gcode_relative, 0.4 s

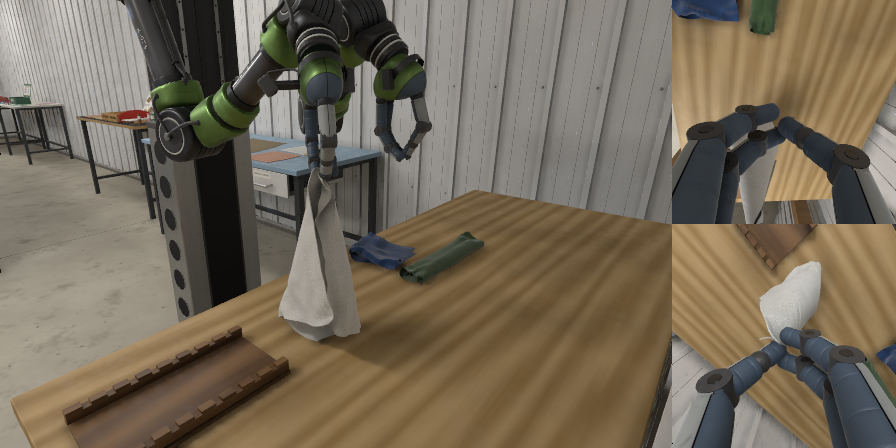R 555 -190 1152, 11 -8 -99, -81 57 -14, 0, tips 0 -7 145, 12 5 148, -12 -1 145. L 565 -7 1152, 14 1 -99, 99 9 14, 0, tips 0 4 144, 12 -13 146, -12 -4 146. Base. Camera 974 -609 1279, -65 68 -34, 73 69 -1

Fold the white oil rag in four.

T2 G91 G1 X0.0 Y0.0 Z0.0 A0.0 B0.0 C0.0 S0.1
